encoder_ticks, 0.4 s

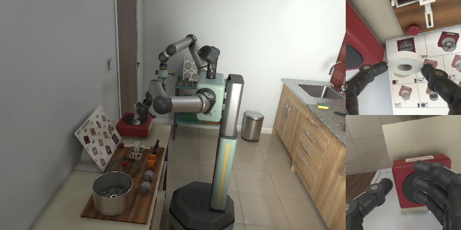R joints 149 34 -117 122 -73 45 83, 407 -156 364, 0 0 -100, 0 100 0, 27, tips 0 -23 145, 23 21 147, 0 21 147, -23 21 147. L joints 112 57 -99 133 -74 -9 58, 508 194 237, 45 -15 -88, 31 95 -1, 43, tips 0 33 145, 23 -86 141, 0 -28 146, -23 -86 140. Torso joints 700. Base. Camera 55 1675 1016, 13 -90 -43, -99 -16 5
3748,2434,720,3436,1220,2563,2996,27,0,-23,145,23,21,147,0,21,147,-23,21,147,3319,2691,927,3561,1210,1943,2712,43,0,33,145,23,-86,141,0,-28,146,-23,-86,140,700,0,0,2048

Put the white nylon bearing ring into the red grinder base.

3748,2434,720,3437,1220,2563,2997,28,0,-23,144,23,21,146,0,21,146,-23,21,146,3314,2549,939,3445,1276,2000,2596,28,0,28,144,23,-86,140,0,-20,145,-23,-86,140,700,0,0,2048
